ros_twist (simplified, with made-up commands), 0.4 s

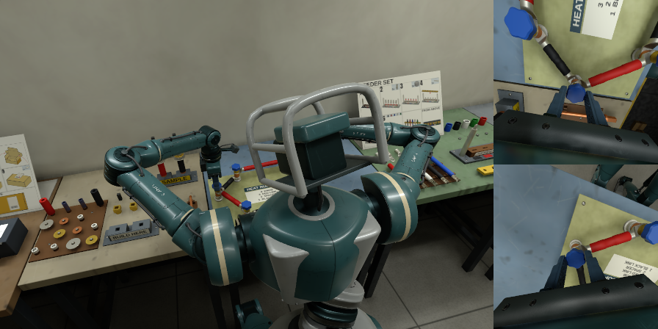R 381 -200 92, 0 0 -100, -52 86 0, 34. L 437 180 93, 0 0 -100, -100 7 0, 34. Base. Camera -394 220 822, 77 -15 -62, -23 -97 -6

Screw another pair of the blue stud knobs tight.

right_twist: {linear: {x: -0.001, y: 0.001, z: 0.000}, angular: {x: 0.00, y: 0.00, z: -1.64}}
right_gripper: {position: 0.022}
left_twist: {linear: {x: -0.001, y: 0.000, z: 0.000}, angular: {x: 0.00, y: 0.00, z: -1.65}}
left_gripper: {position: 0.022}
cmd_vel: {linear: {x: 0.000, y: 0.000}, angular: {z: 0.000}}
